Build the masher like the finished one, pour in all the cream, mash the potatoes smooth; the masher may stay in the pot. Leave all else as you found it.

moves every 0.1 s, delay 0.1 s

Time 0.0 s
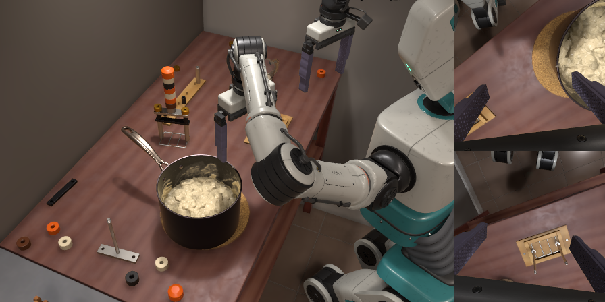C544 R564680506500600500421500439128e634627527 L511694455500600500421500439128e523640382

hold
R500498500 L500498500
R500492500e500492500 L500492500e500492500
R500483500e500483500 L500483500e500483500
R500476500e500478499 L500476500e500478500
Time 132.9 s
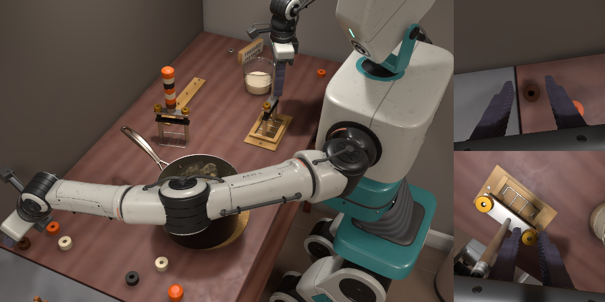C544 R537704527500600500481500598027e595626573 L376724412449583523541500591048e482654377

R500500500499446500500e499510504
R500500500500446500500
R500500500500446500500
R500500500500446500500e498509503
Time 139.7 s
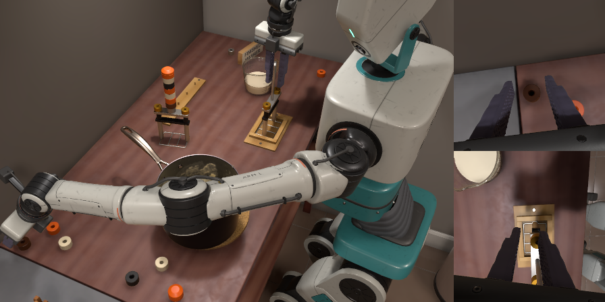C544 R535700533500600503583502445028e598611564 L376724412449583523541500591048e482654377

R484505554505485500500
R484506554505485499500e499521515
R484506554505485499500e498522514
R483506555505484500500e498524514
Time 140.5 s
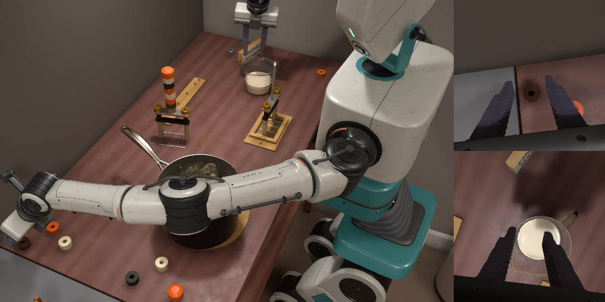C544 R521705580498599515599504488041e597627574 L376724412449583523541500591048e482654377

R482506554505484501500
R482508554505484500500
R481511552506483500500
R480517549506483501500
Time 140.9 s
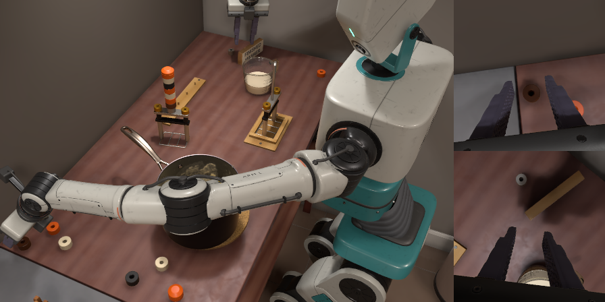C544 R514708604495598521599503512041e592634575 L376724412449583522540500591048e482654377

R481524546506483501500
R482530539505484500500
R483532531505486500500
R487526521504490501500
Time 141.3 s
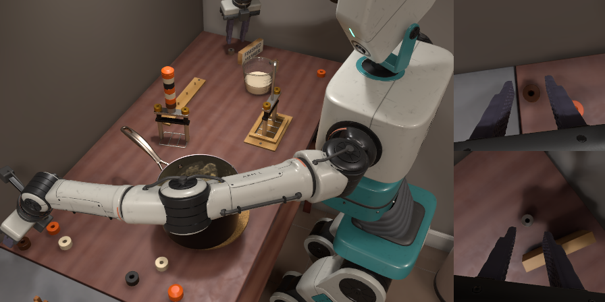C544 R507719623490596525593501536041e583644575 L376724412449583522540500591048e482654377

R491517513503493501500
R494508506
R496503501501499501500
hold
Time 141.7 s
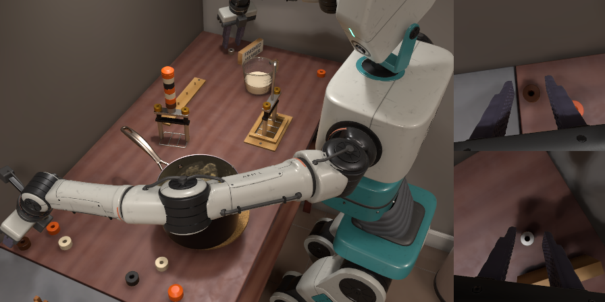C544 R504726628487595527590500544041e578651573 L376724412449583522541500591048e482654377

R500499500
R500500500
R500507500
R500514500
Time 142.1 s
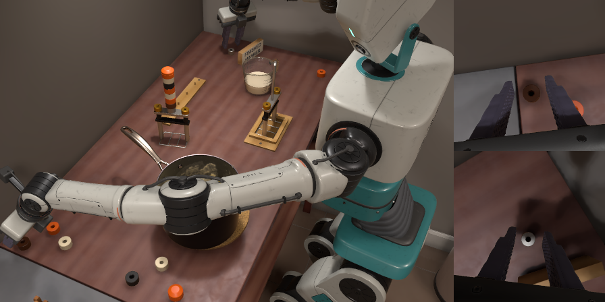C544 R504726628486595528590500544041e578651573 L376724412449583523541500591048e482654377

R500517500
R499514500
R499509500
hold
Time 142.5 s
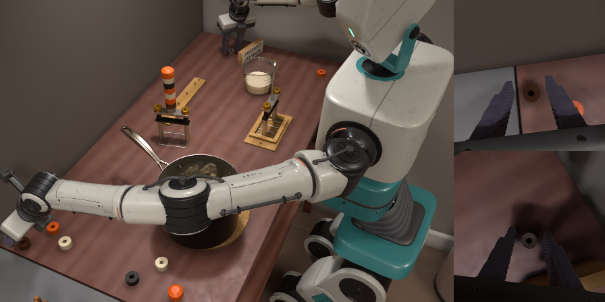C544 R504732628487595528590500544041e577654573 L376724412449583523541500591048e482654377

R500500500
R500500500500500500460
hold
hold
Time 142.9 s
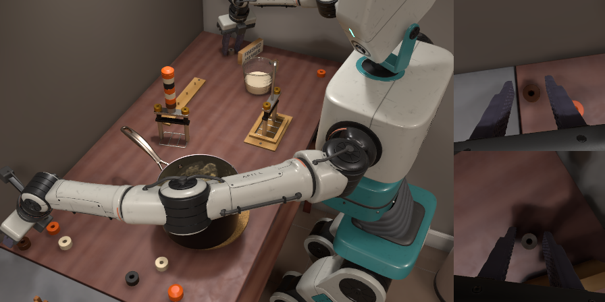C544 R503733628487595528590500544041e577655573 L376724412449583523541500591048e482654377

hold
hold
hold
hold
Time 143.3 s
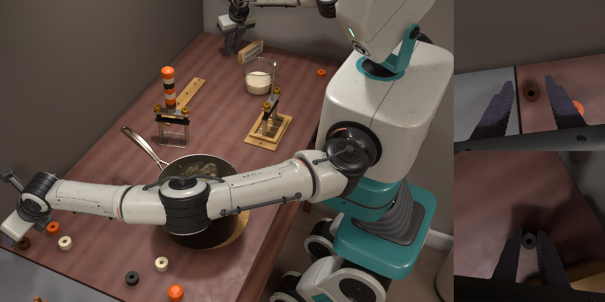C544 R503733628487595528590500544022e577655573 L376724412449583523541500591048e482654377

hold
R502491497
R504480494500501500500
R506466489500503500500
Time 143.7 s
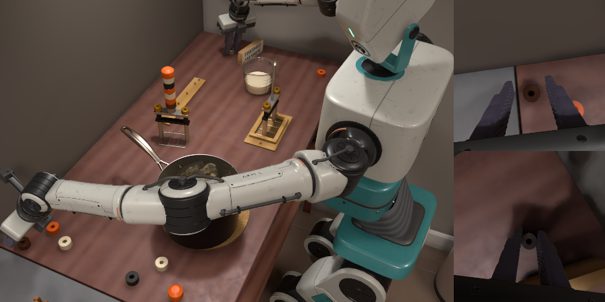C544 R504730627487595528590500543022e578654573 L376724412449583522541500591048e482654377

R507458481500504500500e516468503
R510456473500504500500e519466503
R512459466499504500500e520469502
R512465460499505499500e519471498
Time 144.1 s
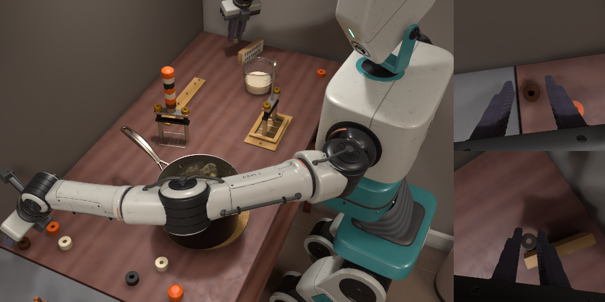C544 R507713617487595529592500538022e586641575 L376725412449583523541500591048e482654377

R513471454499505499500
R513476451499505499500
R513477450499504499500
R513478450499504499500
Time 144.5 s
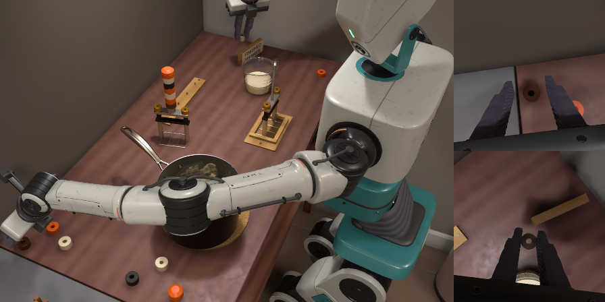C544 R513700598490595530595500532022e594630574 L376724412449583523541500591048e482654377

R513478450499505500500
R513478449499505500500
R513478449499504499500
R512478449499504499500e498478486
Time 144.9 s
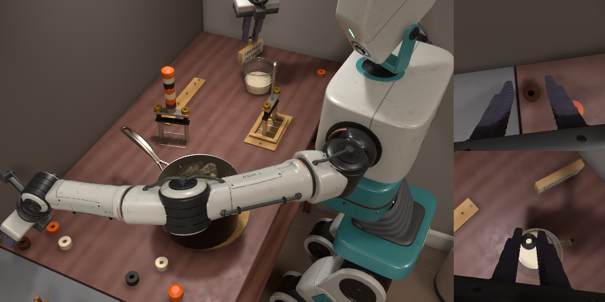C544 R519691576491595530597501525022e598622572 L376724412449583523541500591048e482654377

R512478449499504499500
R513478449499504499500
R513478450499504499500
R512477450499505500500
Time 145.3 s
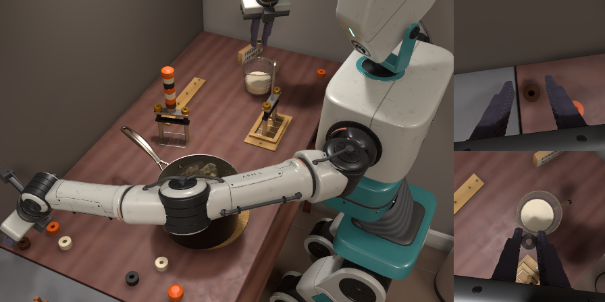C544 R525681554494595531598500519022e597613565 L376724412449583523541500591048e482654377

R512478450499505500500
R512479452500504499500
R511481456500503499500
R508485466499503500500e498486480
